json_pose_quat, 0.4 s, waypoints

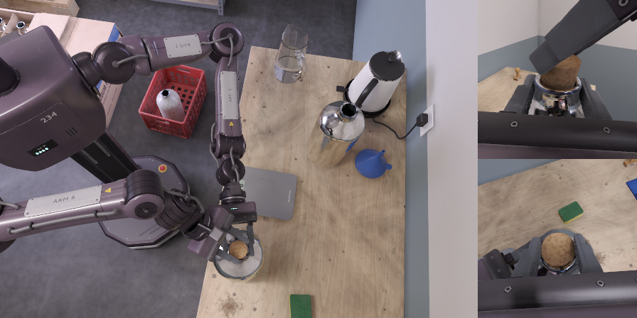R 620 232 1264, 62 34 -71, 49 -87 0, 41. L 622 229 1220, 88 -48 -4, -48 -88 0, 54. Camera 691 188 2100, -29 20 -94, 57 82 0
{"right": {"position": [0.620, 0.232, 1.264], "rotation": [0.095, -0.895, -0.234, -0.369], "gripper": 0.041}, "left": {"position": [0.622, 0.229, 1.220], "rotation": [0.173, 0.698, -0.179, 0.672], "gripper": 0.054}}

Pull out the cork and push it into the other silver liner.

{"right": {"position": [0.619, 0.231, 1.254], "gripper": 0.032}, "left": {"position": [0.621, 0.229, 1.219], "rotation": [0.170, 0.699, -0.179, 0.672], "gripper": 0.044}}
